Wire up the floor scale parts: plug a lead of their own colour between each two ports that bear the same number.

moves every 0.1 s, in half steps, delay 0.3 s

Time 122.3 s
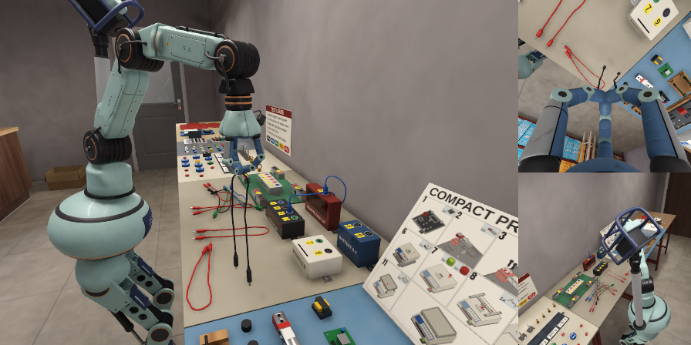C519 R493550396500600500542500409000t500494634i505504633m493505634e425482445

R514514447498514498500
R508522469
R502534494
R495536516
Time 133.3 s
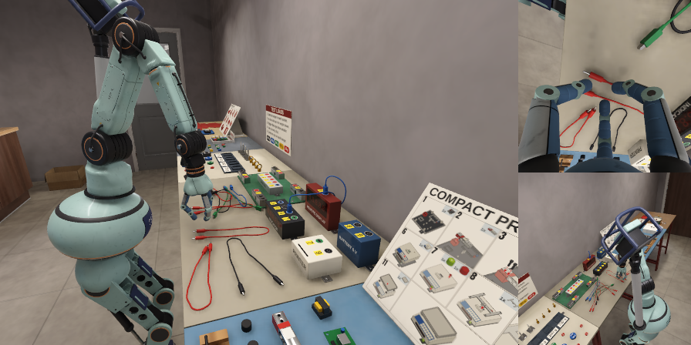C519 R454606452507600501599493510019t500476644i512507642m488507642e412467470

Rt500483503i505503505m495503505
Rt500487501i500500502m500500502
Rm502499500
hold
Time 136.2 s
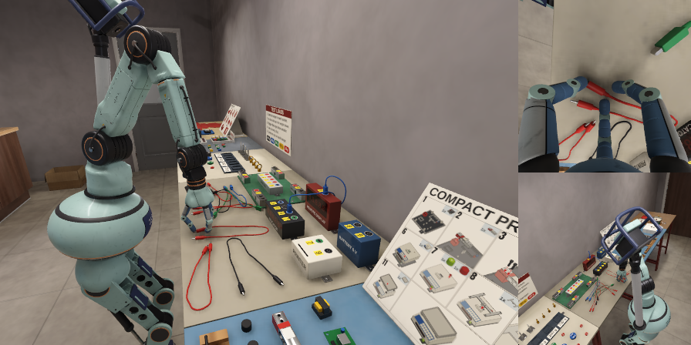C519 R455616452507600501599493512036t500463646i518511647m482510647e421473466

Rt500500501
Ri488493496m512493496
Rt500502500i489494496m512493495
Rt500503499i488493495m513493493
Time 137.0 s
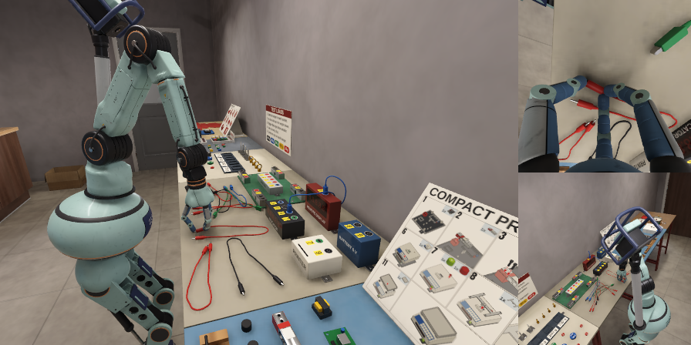C519 R455616452507600501599493512019t500463647i507502645m493502644e421473466

Rt500502501i490498495
hold
hold
Rt500500501i493500496m507500496
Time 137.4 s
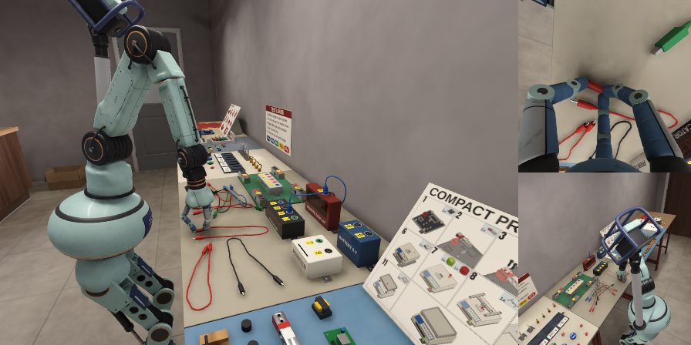C519 R455616452507600501599493512017t500464645i507502644m493502644e421473466

Rt500511500i521514502m479514502
Rt500512500i524516501m476516502
R502500500t500512500i522514502
R502496500t500507500i506504501m494504501
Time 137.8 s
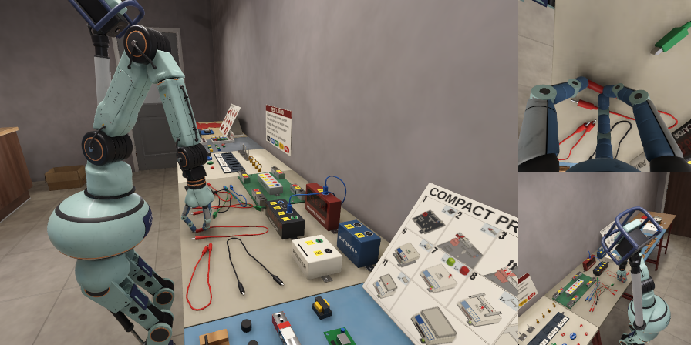C519 R454616452507600501599493512019t500466646i509504644m491504644e421473466

R500492500t500503500i498498501m502498501
R500488500i495497500m505497500
R500478500t500496500i497498500
R500474500t500495500m502499500
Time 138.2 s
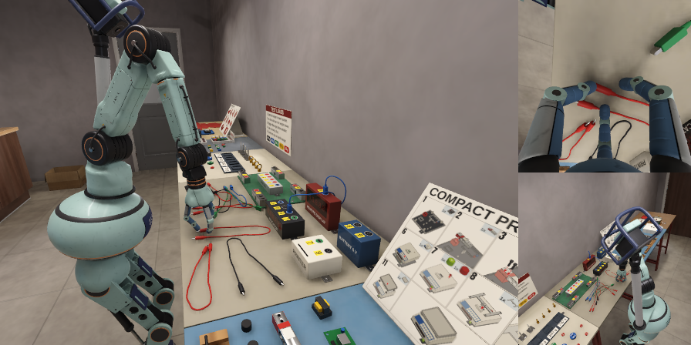C519 R454615452507600501599493512039t500479646i527516647m473516647e420473467

R500482500
hold
Rt500499500
hold
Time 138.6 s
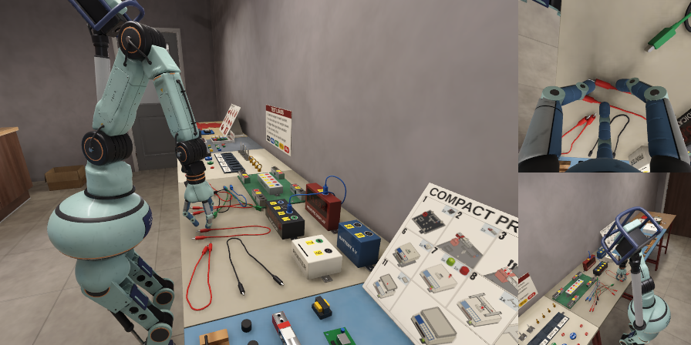C519 R454611452507600501599493512037t500474646i524514646m477514647e417470468

Rt500503500i497498500m503499500
R506494502506500506500t500508497i490494496m510494496
R514486501509502513500t500502500i498499500m502499500
R522486500512502525500t500509497i488493495m512493495
R524490500515502539500t500498502i503502502m497502502
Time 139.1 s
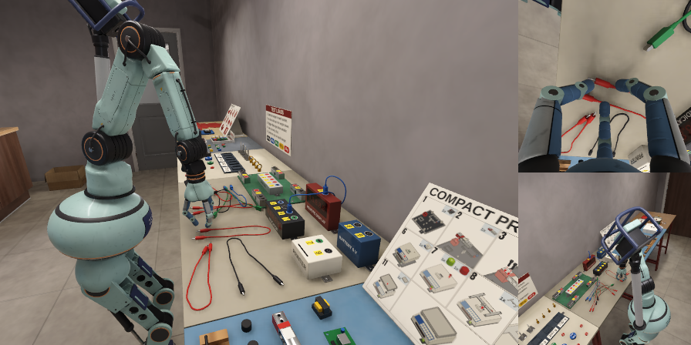C519 R455610452505600502599494512031t500477646i520512646m480512646e417470468

R524492500513498547500
R524496502506496549500t500495502
R522498502498494548500
R520498501492494550500
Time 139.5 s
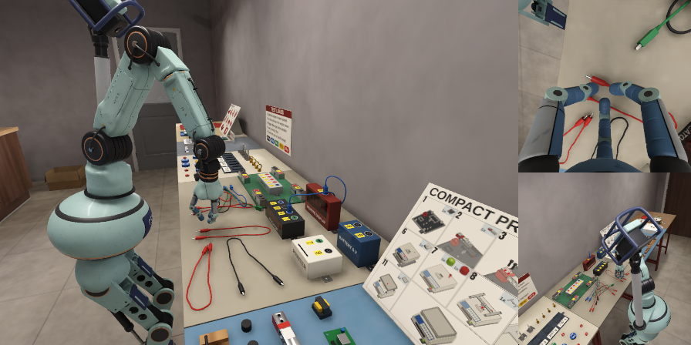C519 R459607452479597512597520512026t500478646i518510646m482510646e425476465

R518500503489494547500
R516502505487492547500
R516504505481492545500
R516506503479494543500
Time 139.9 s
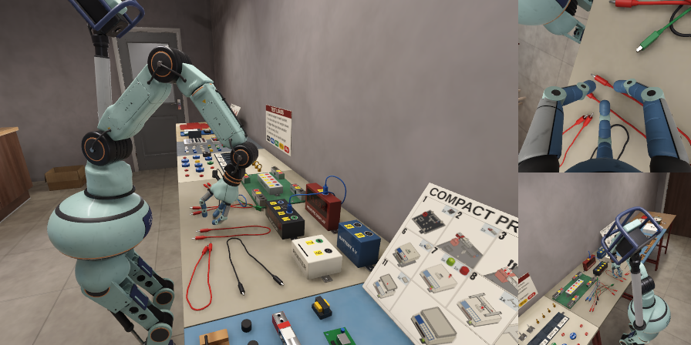C519 R463606452445583506583554514031t500476647i521512647m480512647e441491465

R512510503484496533500
R506512502489496519500
R500508502495498510500
hold
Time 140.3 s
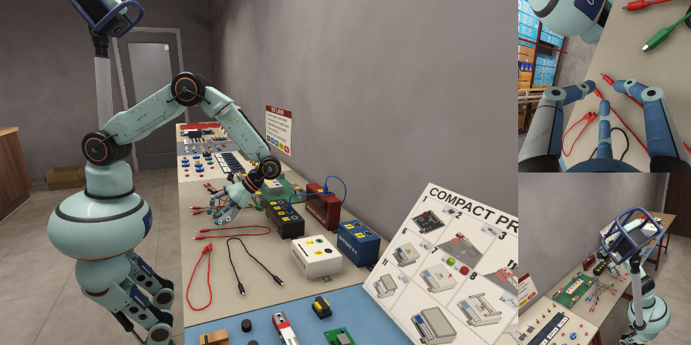C519 R465607453422562493562578508031t500476647i521512647m480512647e453508468

R500500498500500500500
hold
R500500500
hold
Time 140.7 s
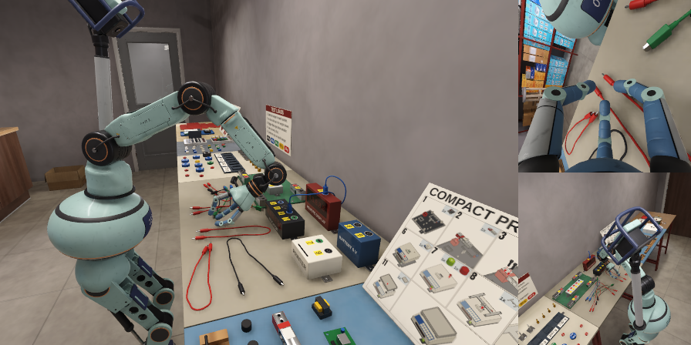C519 R465608453420559491558581507031t500476647i521512647m480512647e454511469

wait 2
R490510501500496500500t500505500i496497500m505497500
R478520502500492500500
R474522502500490500500t500505500i496497500
R476522502500490500500t500503499i496498498m504497498
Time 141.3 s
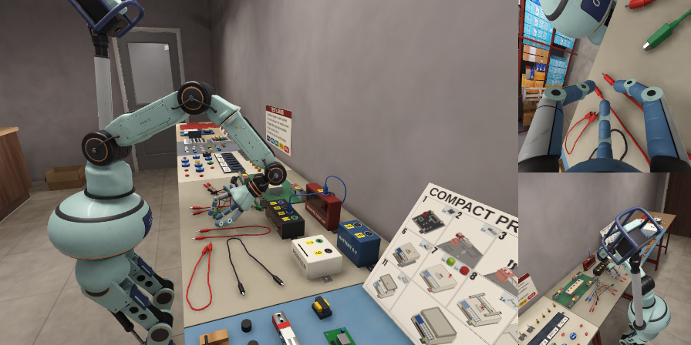C519 R465609453420559490558581508029t500477647i520512647m481512647e454511469

R484526501t500509496i488494494m512493494
R492528499500498500500t500501500i499500500m500499500
R498522500t500498501m497502502
R500514500
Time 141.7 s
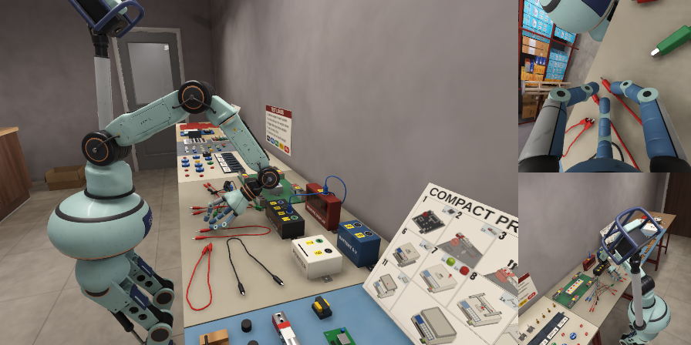C519 R460614453420559484558581511014t500484645i513508645m488507645e454511471

hold
hold
Rt500502500i494497500m507497499
Ri491496497m510495496
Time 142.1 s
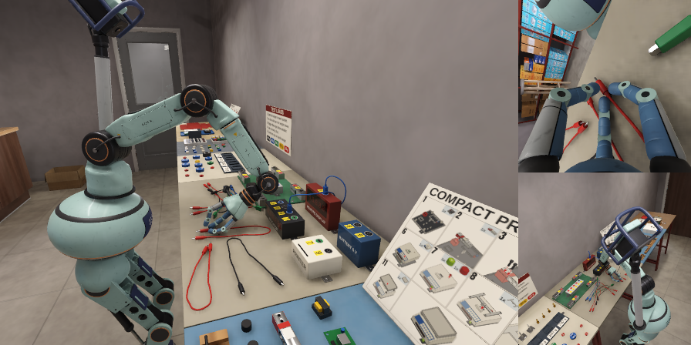C519 R459617453421559484558581511016t500483646i514507645m486507646e455513471

hold
Ri494498497m506497496
Ri495499498m505499497
R500500500m505500498
hold
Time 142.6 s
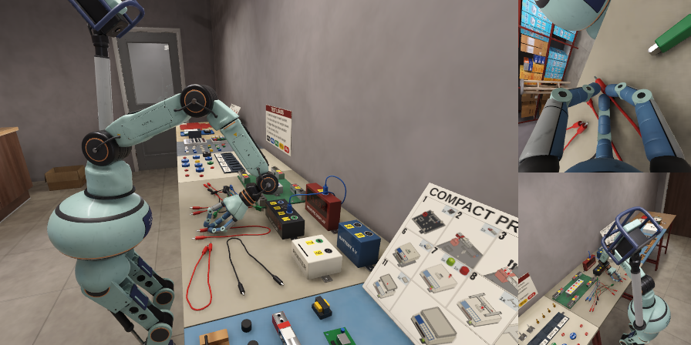C519 R459617453421559484558581511007t500484646i509504645m492503644e455513471

Rm504500499
hold
hold
R500488500
